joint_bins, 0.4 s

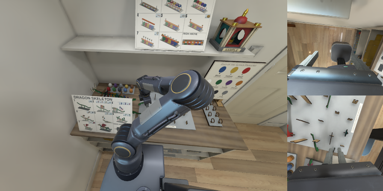R joints 6 -37 -70 124 -54 60 -71, -19 -494 172, -11 -2 -99, -32 95 2, 16. L joints -15 12 2 98 -20 77 23, 409 176 323, 0 0 -100, 0 -100 0, 110. Torso joints 531. Base. Head -86 49. Camera -24 -78 761, 5 -65 -76, -100 -7 0

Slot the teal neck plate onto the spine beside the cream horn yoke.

127 128 68 150 92 83 173 37 128 128 128 128 128 128 128 255 128 128 128 128 128 128
